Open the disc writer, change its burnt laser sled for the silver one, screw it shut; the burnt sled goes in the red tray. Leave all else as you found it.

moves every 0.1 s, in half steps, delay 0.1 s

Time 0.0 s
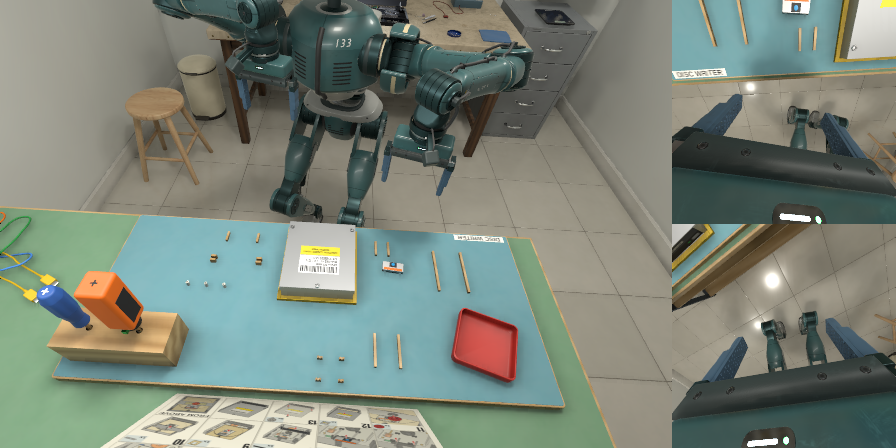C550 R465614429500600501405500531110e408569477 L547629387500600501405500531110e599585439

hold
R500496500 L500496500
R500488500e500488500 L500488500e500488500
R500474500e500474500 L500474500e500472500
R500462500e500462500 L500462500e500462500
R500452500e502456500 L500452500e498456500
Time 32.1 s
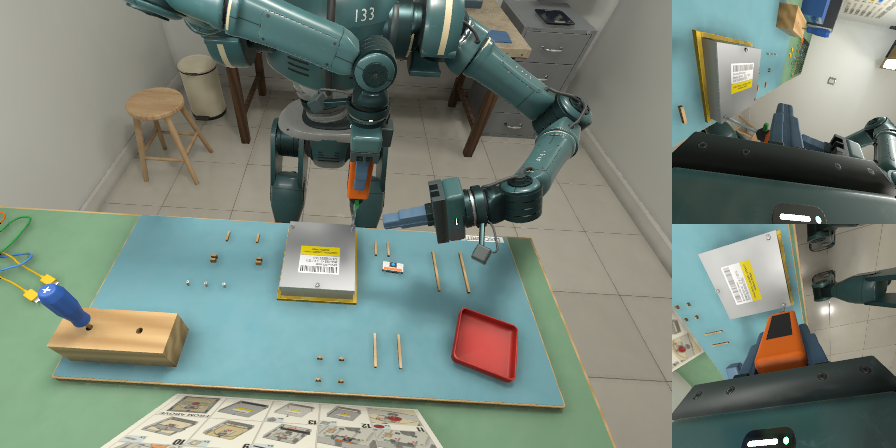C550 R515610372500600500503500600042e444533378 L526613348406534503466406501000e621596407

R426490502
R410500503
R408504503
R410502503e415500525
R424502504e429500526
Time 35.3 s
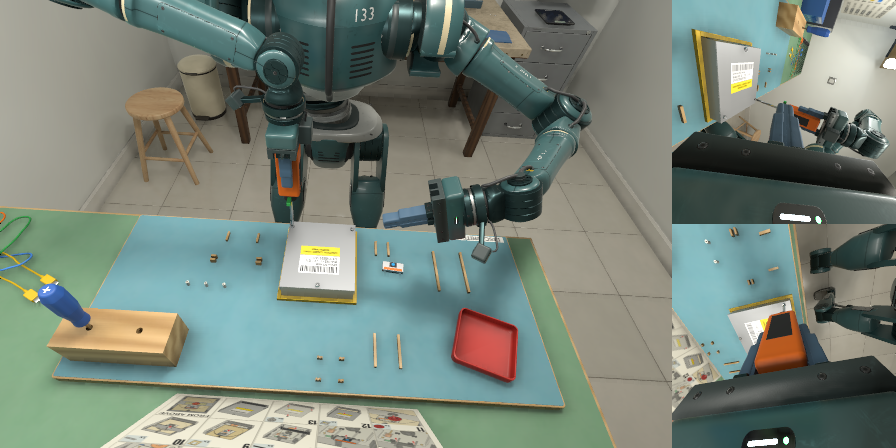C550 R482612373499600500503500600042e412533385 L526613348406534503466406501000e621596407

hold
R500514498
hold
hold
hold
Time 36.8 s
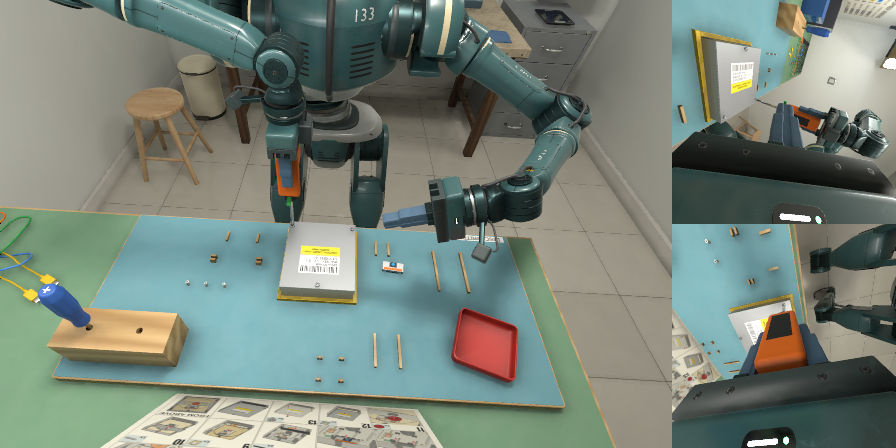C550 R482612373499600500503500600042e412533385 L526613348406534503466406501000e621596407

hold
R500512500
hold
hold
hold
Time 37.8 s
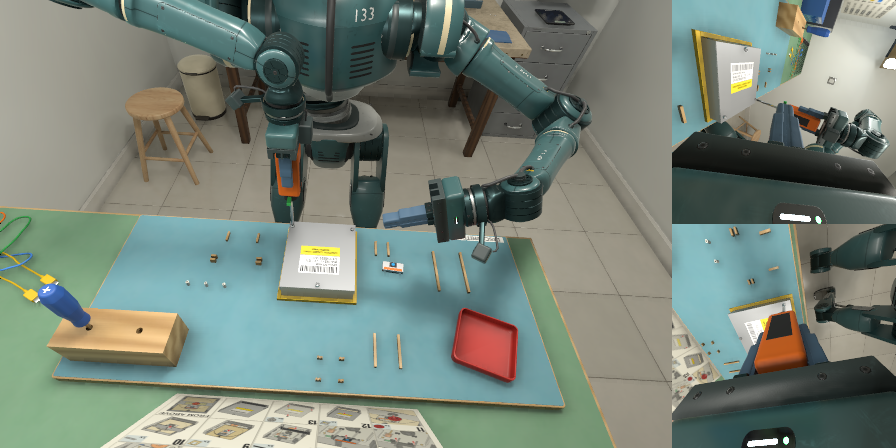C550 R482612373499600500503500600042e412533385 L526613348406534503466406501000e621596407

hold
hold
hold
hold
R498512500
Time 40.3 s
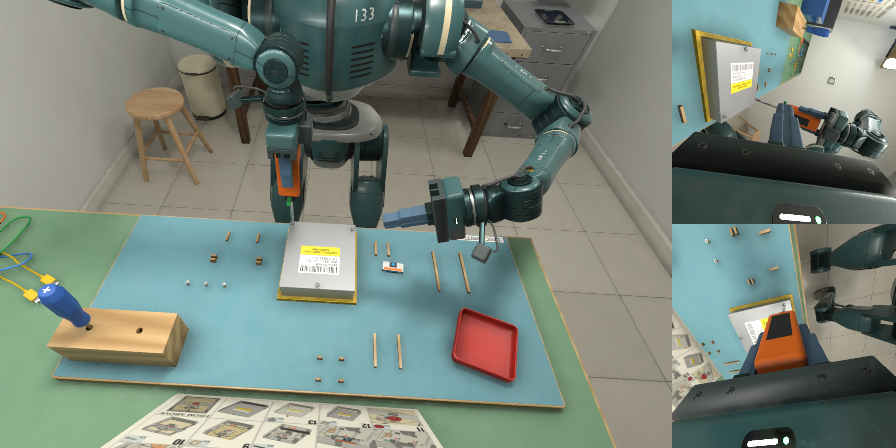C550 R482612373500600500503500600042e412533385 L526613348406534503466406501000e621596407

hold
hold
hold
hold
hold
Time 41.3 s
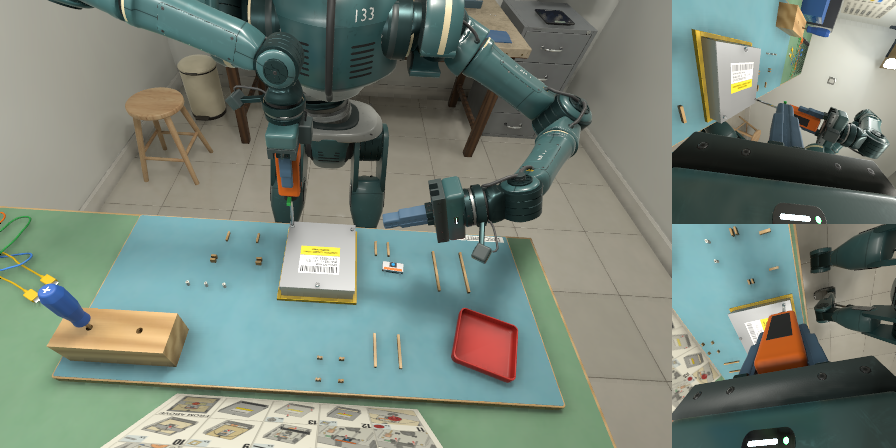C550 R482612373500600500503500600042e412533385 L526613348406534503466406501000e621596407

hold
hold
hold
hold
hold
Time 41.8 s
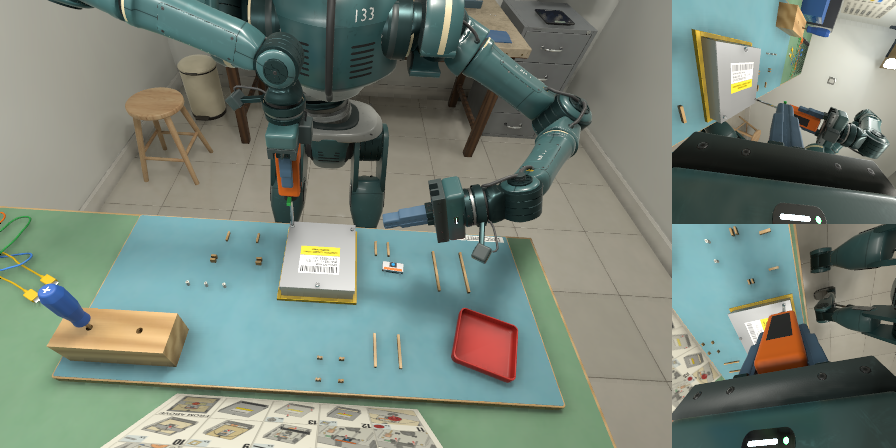C550 R482612373500600500503500600042e412533385 L526613348406534503466406501000e621596407

hold
hold
hold
hold
hold
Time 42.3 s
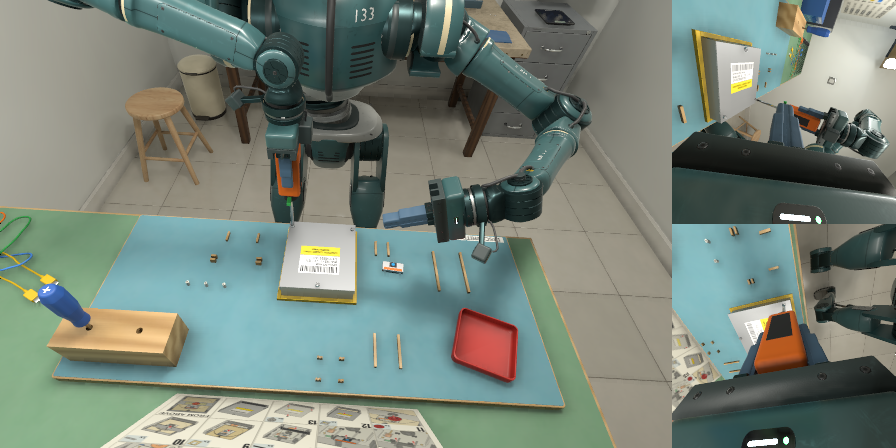C550 R482612373500600500503500600042e412533385 L526613348406534503466406501000e621596407

hold
hold
hold
hold
hold
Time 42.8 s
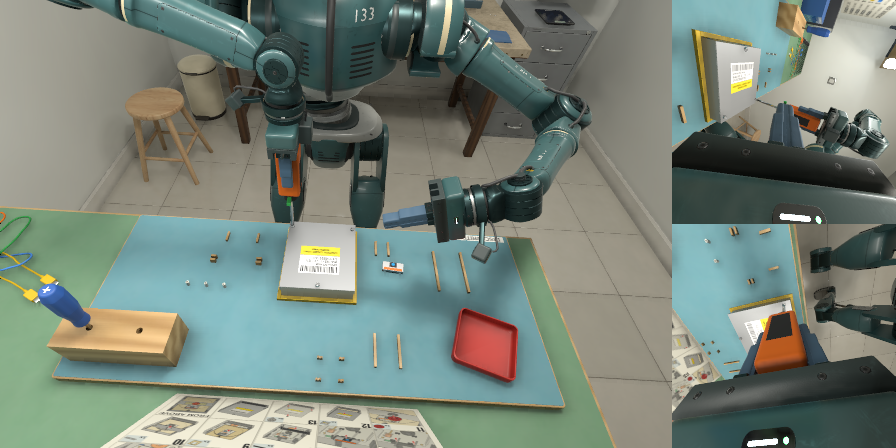C550 R482612373500600500503500600042e412533385 L526613348406534503466406501000e621596407

hold
hold
hold
hold
hold
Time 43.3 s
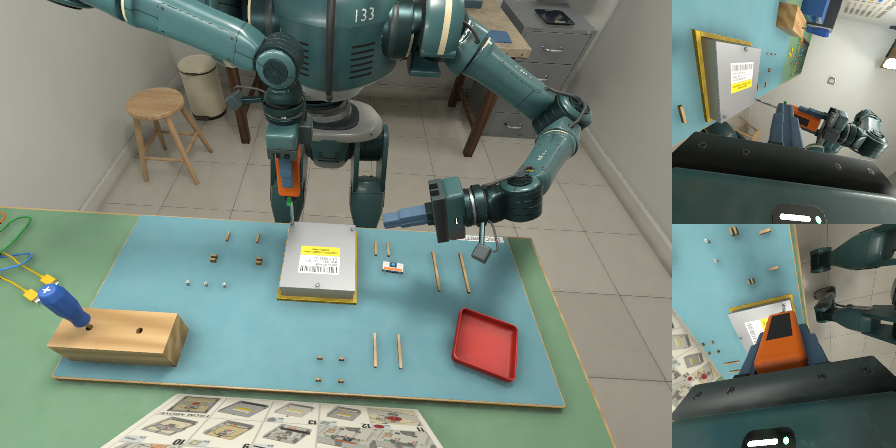C550 R482612373500600500503500600042e412533385 L526613348406534503466406501000e621596407

hold
hold
hold
hold
hold
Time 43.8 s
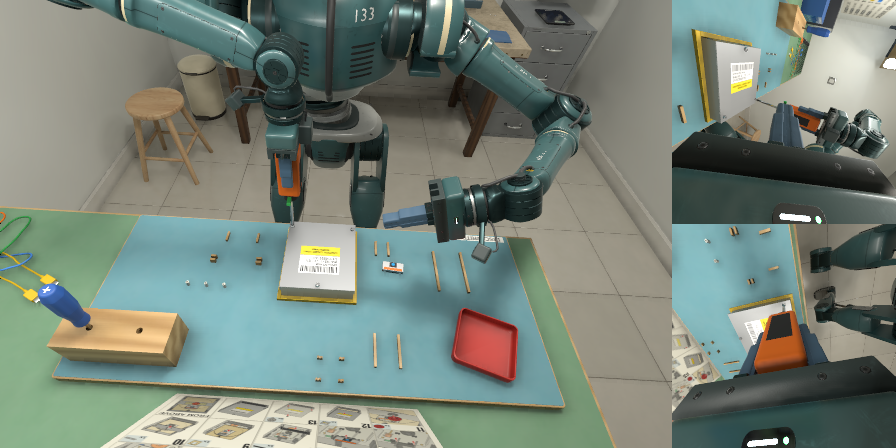C550 R482612373500600500503500600042e412533385 L526613348406534503466406501000e621596407

hold
hold
hold
hold
hold
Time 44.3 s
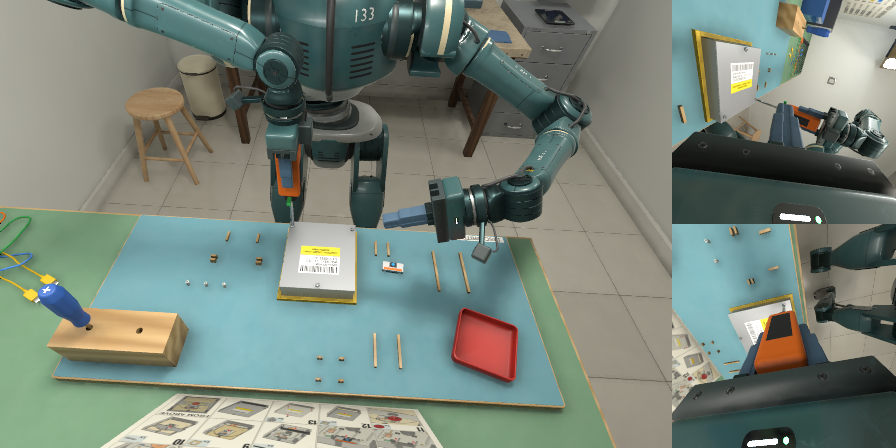C550 R482612373500600500503500600042e412534385 L526613348406534503466406501000e621596407

hold
hold
hold
hold
hold
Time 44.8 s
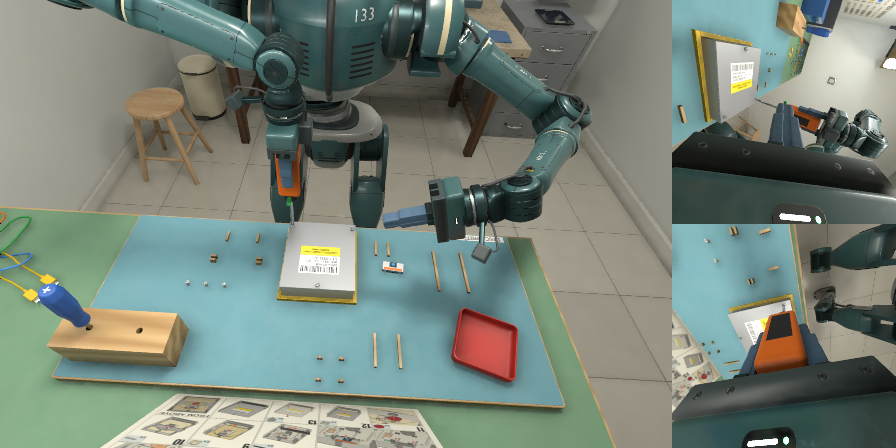C550 R482612373500600500503500600042e412534385 L526613348406534503466406501000e621596407

hold
hold
hold
hold
hold
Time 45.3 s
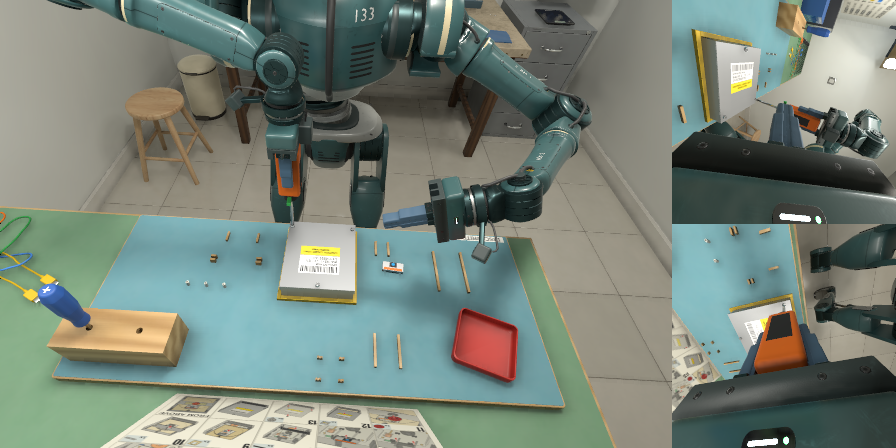C550 R482612373500600500503500600042e412534385 L526613348406534503466406501000e621596407

hold
hold
hold
hold
hold
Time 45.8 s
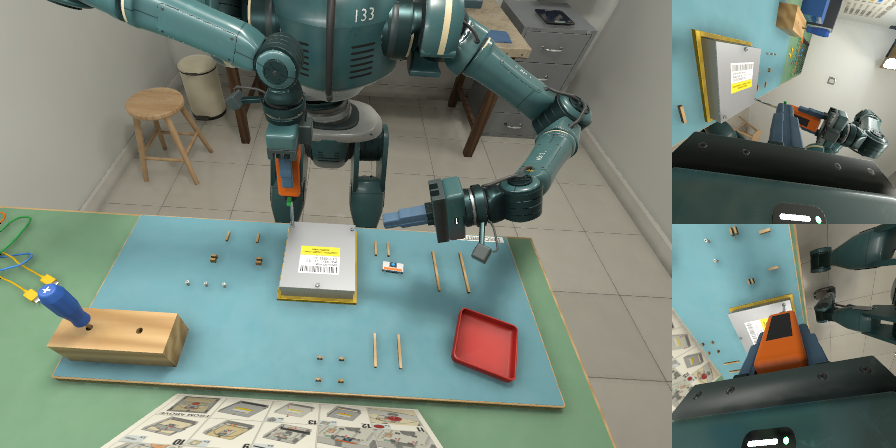C550 R482612373500600500503500600042e412534385 L526613348406534503466406501000e621596407

hold
hold
hold
hold
hold
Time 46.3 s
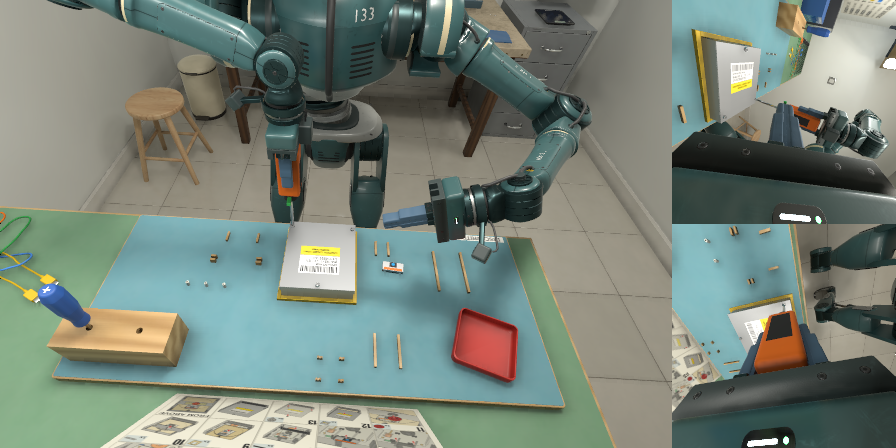C550 R482612373500600500503500600042e412534385 L526613348406534503466406501000e621596407

hold
hold
hold
hold
hold
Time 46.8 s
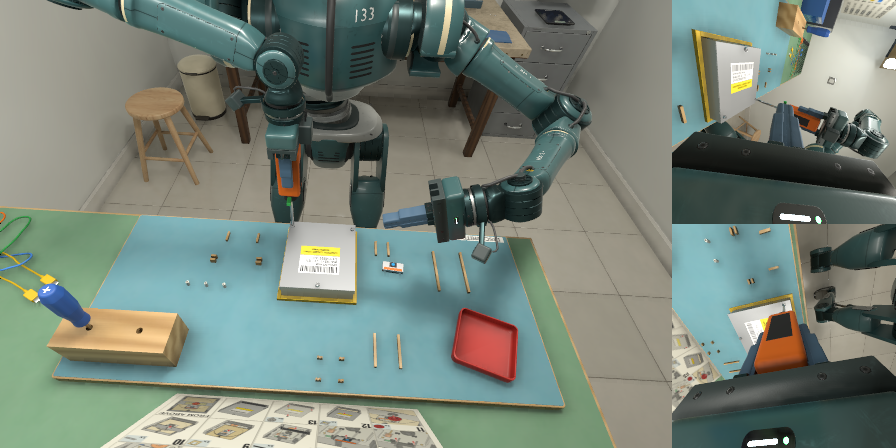C550 R482612373500600500503500600042e412534385 L526613348406534503466406501000e621596407

hold
hold
hold
hold
hold
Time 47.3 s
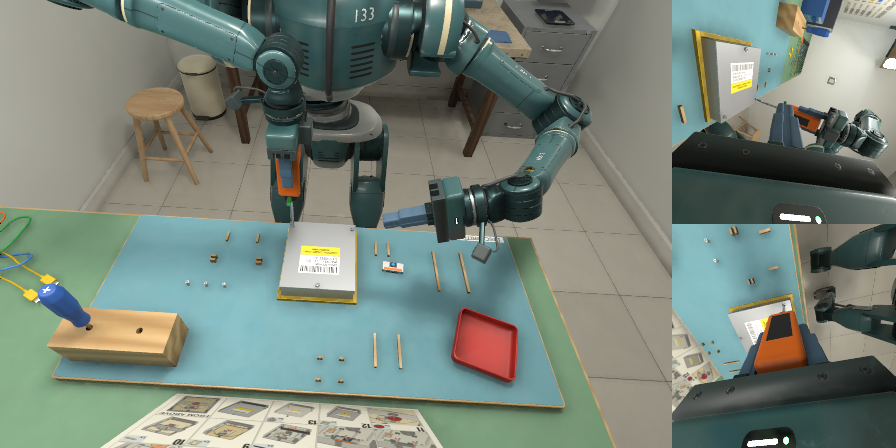C550 R482612373500600500503500600042e412534385 L526613348406534503466406501000e621596407

hold
hold
hold
hold
hold
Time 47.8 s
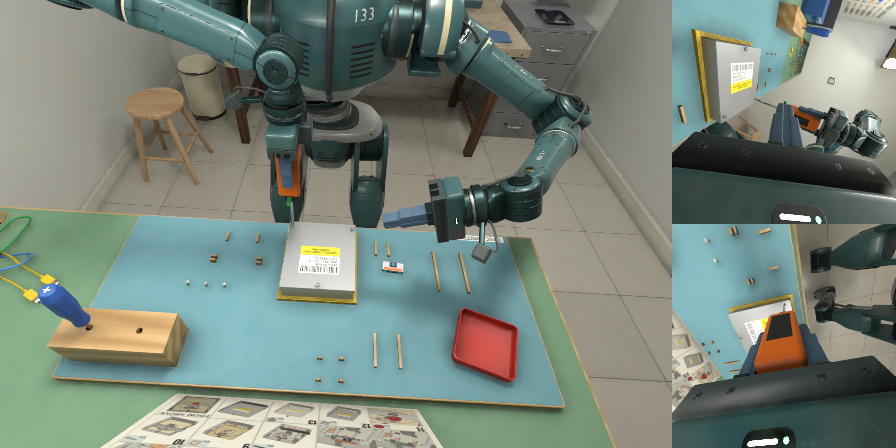C550 R482612373500600500503500600042e412534385 L526613348406534503466406501000e621596407

hold
hold
hold
hold
hold
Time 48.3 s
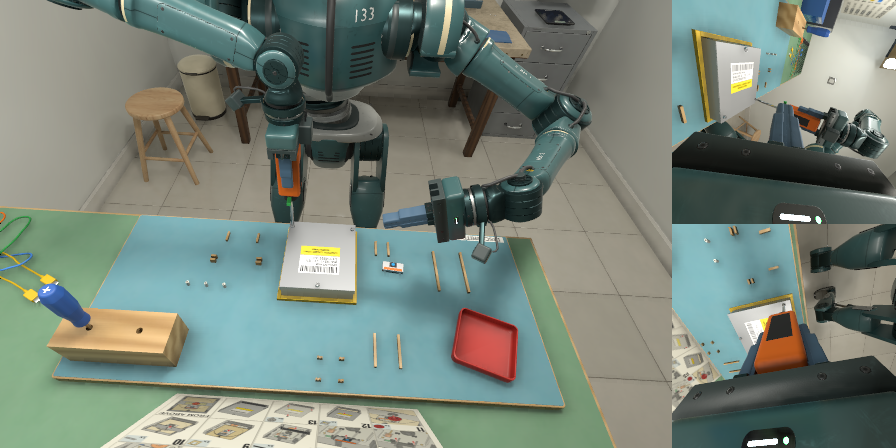C550 R482612373500600500503500600042e412534385 L526613348406534503466406501000e621596407

hold
hold
hold
hold
hold
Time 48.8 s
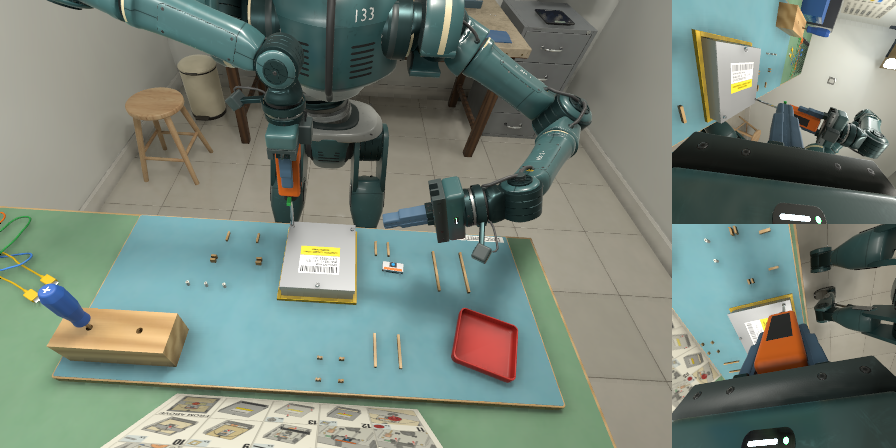C550 R482612373500600500503500600042e412534385 L526613348406534503466406501000e621596407

hold
hold
hold
hold
hold
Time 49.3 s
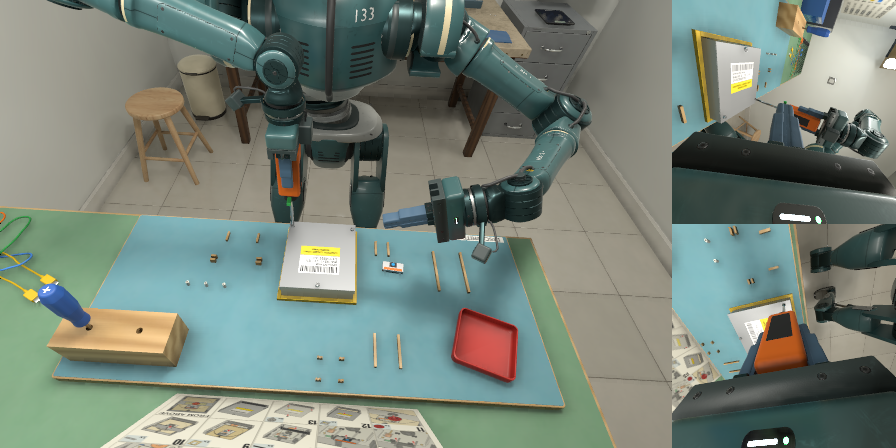C550 R482612373500600500503500600042e412534385 L526613348406534503466406501000e621596407

hold
hold
hold
hold
hold
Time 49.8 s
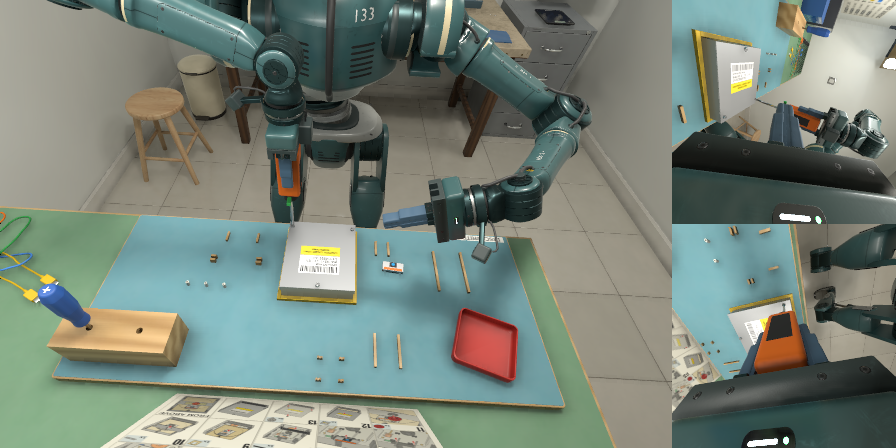C550 R482612373500600500503500600042e412534385 L526613348406534503466406501000e621596407

hold
hold
hold
hold
hold
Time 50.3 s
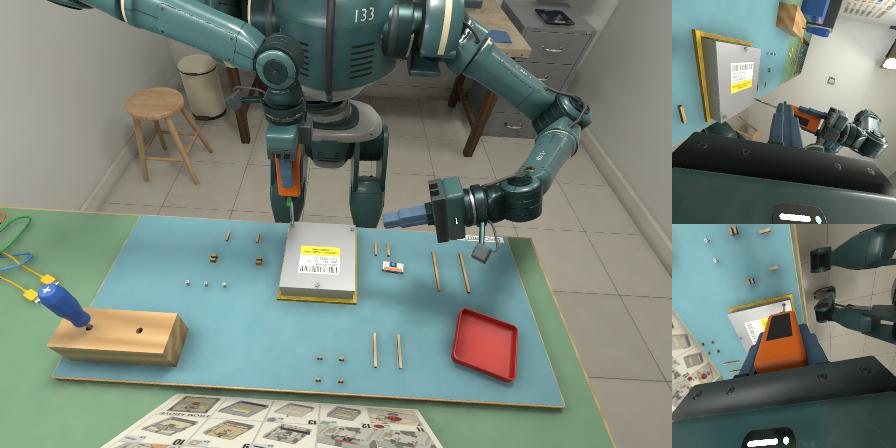C550 R482612373500600500503500600042e412534385 L526613348406534503466406501000e621596407

hold
hold
hold
hold
hold
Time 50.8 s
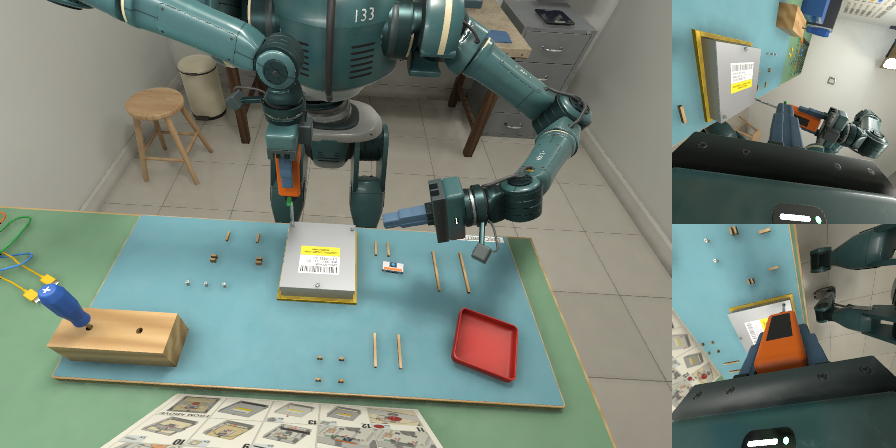C550 R482612373500600500503500600042e412534385 L526613348406534503466406501000e621596407

hold
hold
hold
hold
hold
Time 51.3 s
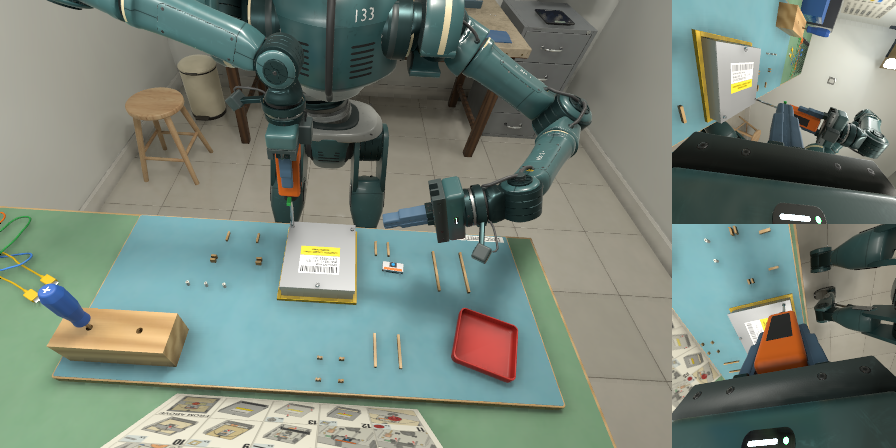C550 R482612373500600500503500600042e412534385 L526613348406534503466406501000e621596407

hold
hold
hold
hold
hold
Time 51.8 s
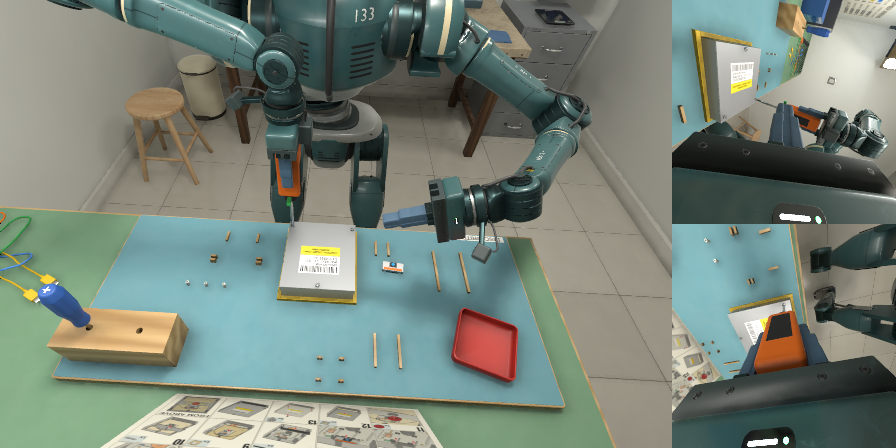C550 R482612373500600500503500600042e412534385 L526613348406534503466406501000e621596407

hold
hold
hold
hold
hold
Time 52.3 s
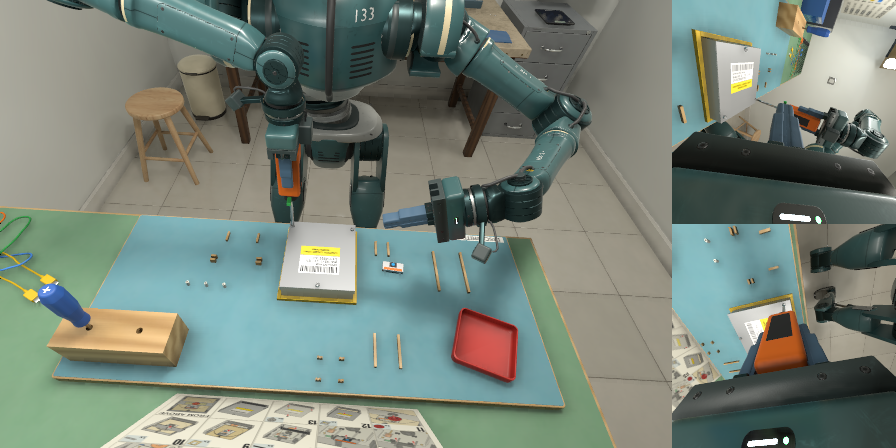C550 R482612373500600500503500600042e412534385 L526613348406534503466406501000e621596407

hold
hold
hold
hold
hold
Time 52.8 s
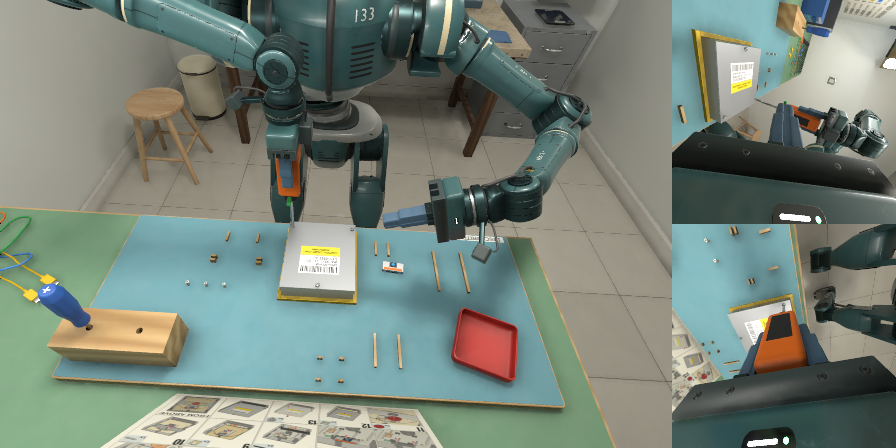C550 R482612373500600500503500600042e412534385 L526613348406534503466406501000e621596407

hold
hold
hold
hold
hold
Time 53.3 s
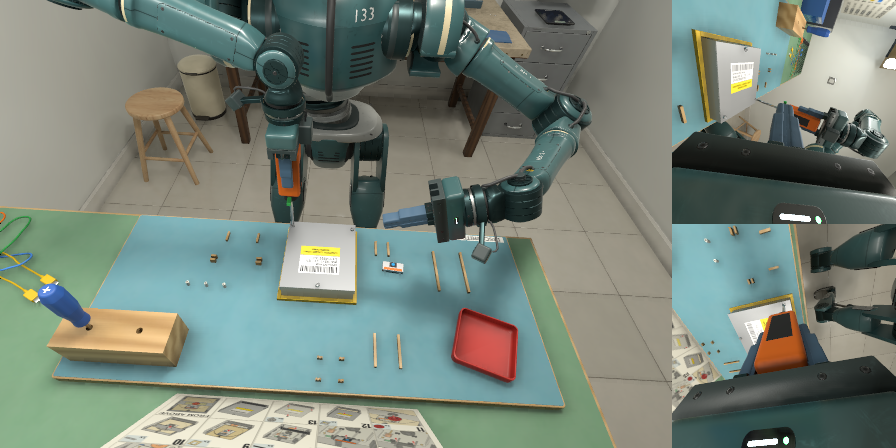C550 R482612373500600500503500600042e412534385 L526613348406534503466406501000e621596407

hold
hold
hold
hold
hold
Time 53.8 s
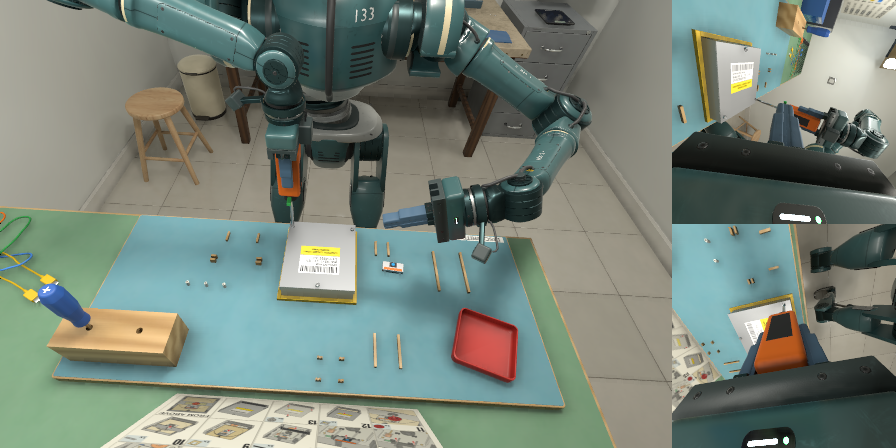C550 R482612373500600500503500600042e412534385 L526613348406534503466406501000e621596407

hold
hold
hold
hold
hold
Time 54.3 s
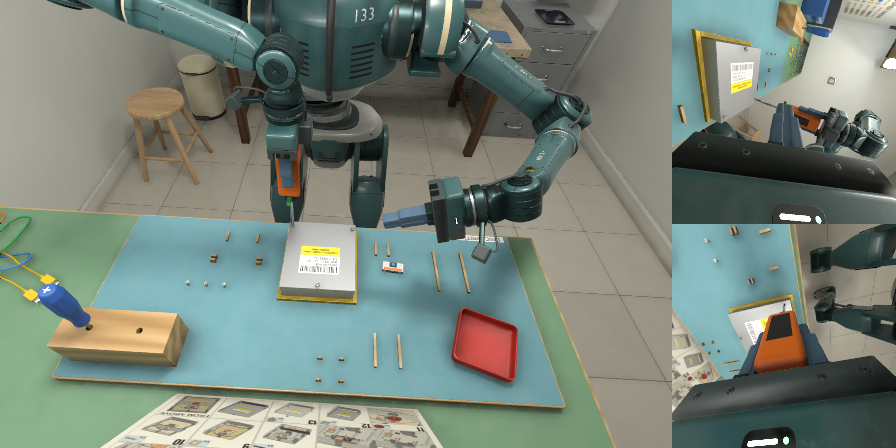C550 R482612373500600500503500600042e412534385 L526613348406534503466406501000e621596407

hold
hold
hold
hold
hold
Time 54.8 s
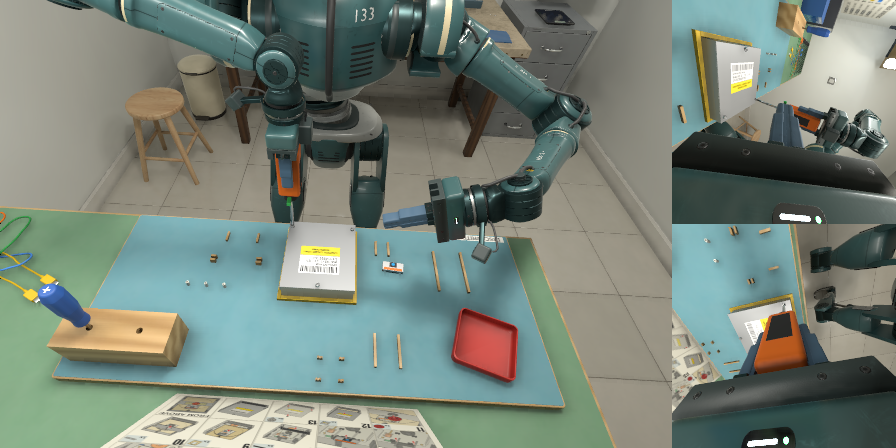C550 R482612373500600500503500600042e412534385 L526613348406534503466406501000e621596407

hold
hold
hold
hold
R498494500 L500512502500500486500
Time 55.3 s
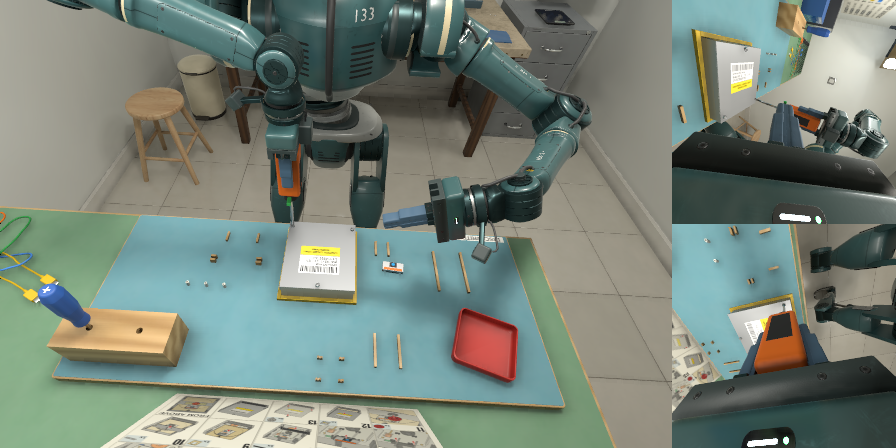C550 R482612373500600500503500600042e412534385 L526613348406534503466406501000e621596407

R498476498 L502522504499500470500
R492454490 L504530508499500458500
R481446477 L506536512498500450500
R464460451 L506538512498500446500
R448480428 L506538510498500446500
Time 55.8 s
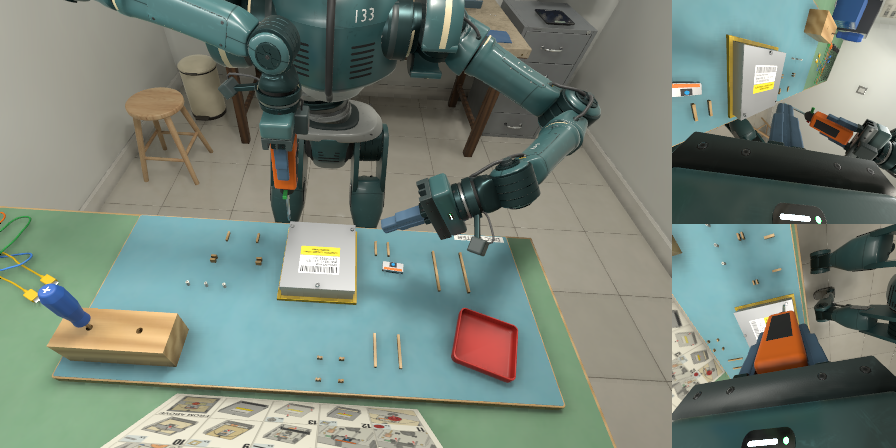C550 R480605371500600500503500600042e409532387 L527619350419558503442419502000e621591404

R437492414e468518509 L508538510498500446500
R435492412e474516507 L510538510498500446500
R435492414e480516503 L512534510498498446500
R437494414e486518498 L512534512498498446500
R435494412e494516496 L512534512498500446500
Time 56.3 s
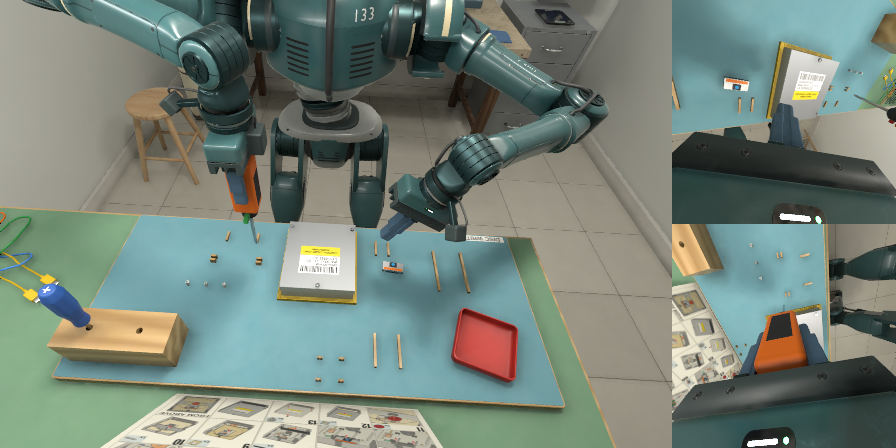C550 R465602349500600500503500600042e402536389 L529629352456590502410456502000e615585394

R435494412 L510534512498500448500
R437492412 L496536512499500456500
R437492412 L480542513499500466500
R437492412498500500500 L466546513499500482500
R437492416 L460544511500500494500
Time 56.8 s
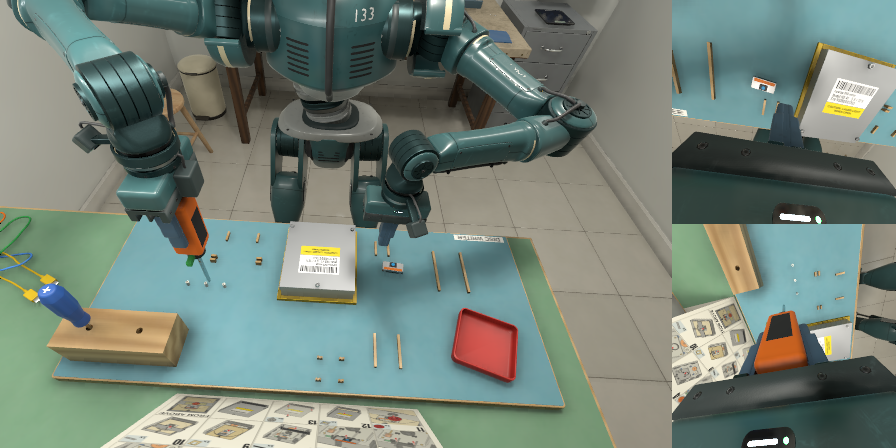C550 R448601326500600501503499600042e402541386 L529638355497600500400497503000e601584381

R436496426 L466532509
R432500442 L478520507500500500500e482504491
R433506462 L488510504
R441508482
R456508493
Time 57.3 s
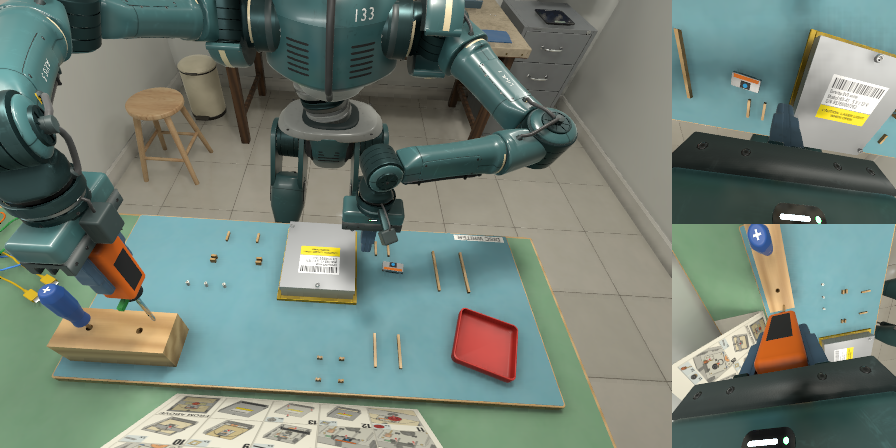C550 R432601310500600500503500600042e407547381 L522646357500600500400500503000e594587377

R474504497
R488500498
R498498500
hold
hold
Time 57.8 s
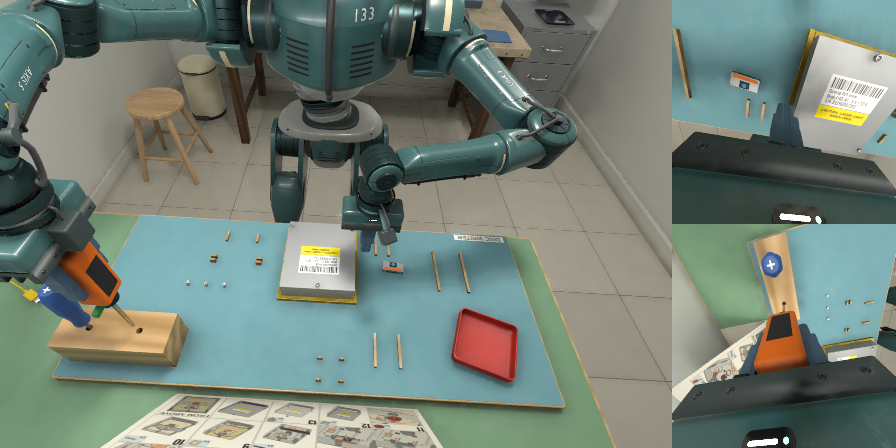C550 R423603308500600500503500600042e405548381 L522646357500600500400500503000e594587377

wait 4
R500496502
hold
hold
hold
R502510500
R502522502
R502530502
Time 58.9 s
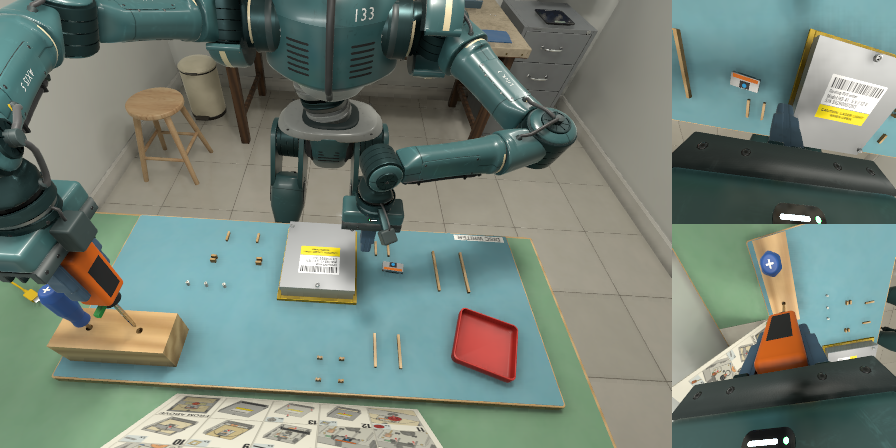C550 R423603308500600500503500600042e405548381 L522646357500600500400500503000e594587377

R500532500
R500540500
R498548500e496514500
R496552500
R496550502
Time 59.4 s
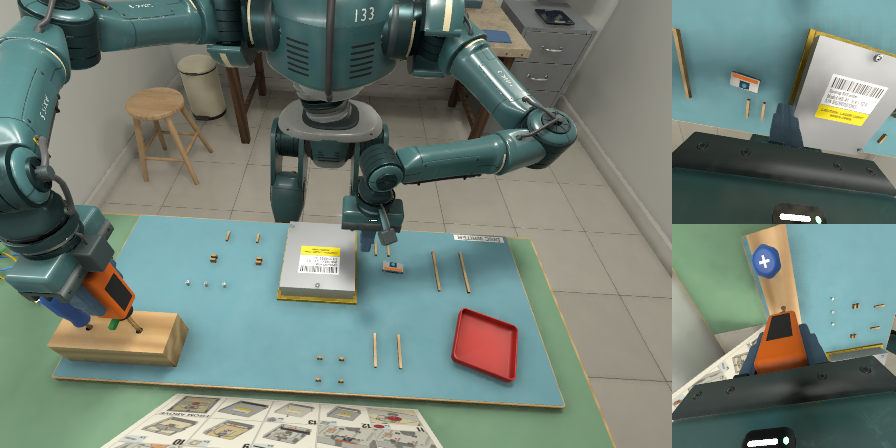C550 R423614308500600500503500600042e404552381 L522646357500600500400500503000e594587377

R498540502
R498524502
R498508502
R498502502
hold
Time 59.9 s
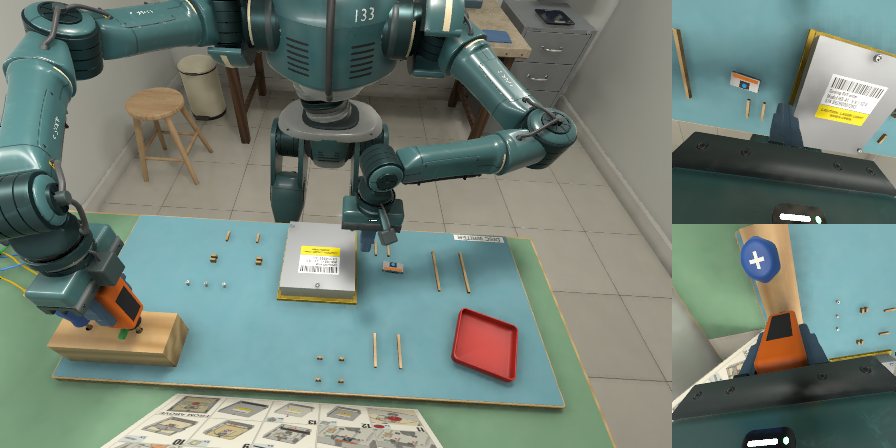C550 R423622308500600499503501600042e403556381 L522646357500600500400500503000e594587377

hold
R498500502502500502518
hold
hold
R500500500500500500500
hold
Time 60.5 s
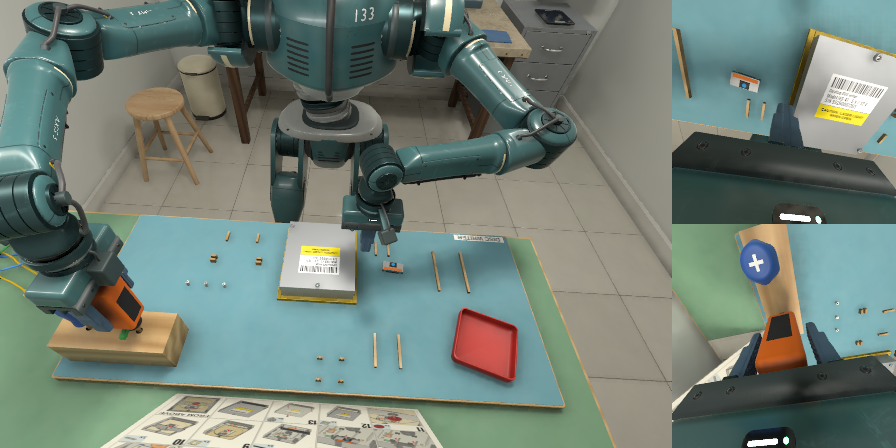C550 R423623309500600500503500600060e403556381 L522646357500600500400500503000e594587377

R500500500
R508498500
R544488499
R584480497
R604484495
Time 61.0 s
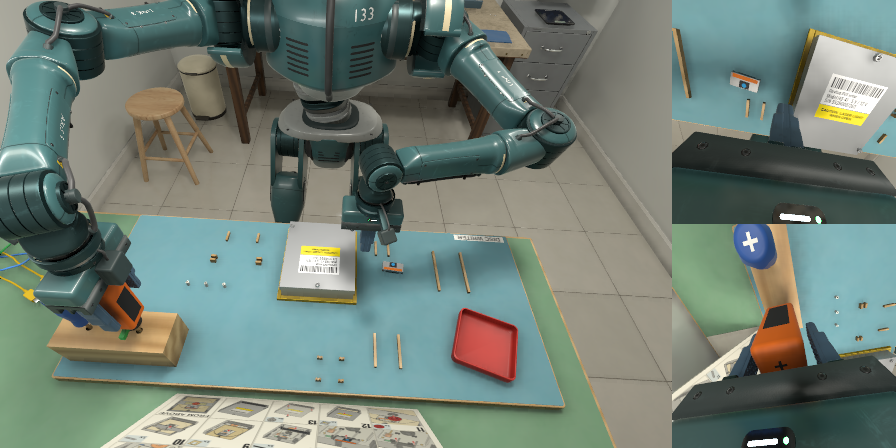C550 R428621308500600500503500600060e404556380 L522646357500600500400500503000e594587377

R596498499500496500460
R571510522500478500460
R548516547500460500460e484488511
R534516559500450500460
R534518561500446500462
